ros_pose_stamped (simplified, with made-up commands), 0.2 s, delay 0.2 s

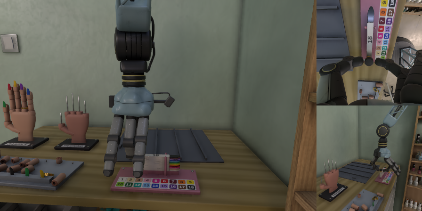R 348 -425 70, -1 0 -100, -97 26 1, 29, tips 0 -27 158, 30 124 157, 0 25 160, -30 124 157. Base. Camera -134 -397 284, 97 -18 -18, -18 -98 0
pose: {position: {x: 0.3481, y: -0.4246, z: 0.0705}, orientation: {x: 0.608, y: -0.794, z: -0.002, w: 0.005}}
gripper: {position: 0.0286}
thumb: {thumb_x: 0.0000, thumb_y: -0.0270, thumb_z: 0.1581}
index: {index_x: 0.0303, index_y: 0.1243, index_z: 0.1572}
middle: {middle_x: 0.0000, middle_y: 0.0249, middle_z: 0.1596}
ring: {ring_x: -0.0303, ring_y: 0.1243, ring_z: 0.1569}
base: {forward: 0.0000, left: 0.0000, turn_left: 0.000}

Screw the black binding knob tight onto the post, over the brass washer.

pose: {position: {x: 0.3474, y: -0.4243, z: 0.0707}, orientation: {x: 0.524, y: -0.852, z: -0.003, w: 0.005}}
gripper: {position: 0.0179}
thumb: {thumb_x: 0.0000, thumb_y: -0.0221, thumb_z: 0.1581}
index: {index_x: 0.0303, index_y: 0.1242, index_z: 0.1573}
middle: {middle_x: 0.0000, middle_y: 0.0190, middle_z: 0.1601}
ring: {ring_x: -0.0303, ring_y: 0.1243, ring_z: 0.1568}
base: {forward: -0.0001, left: 0.0000, turn_left: 0.000}
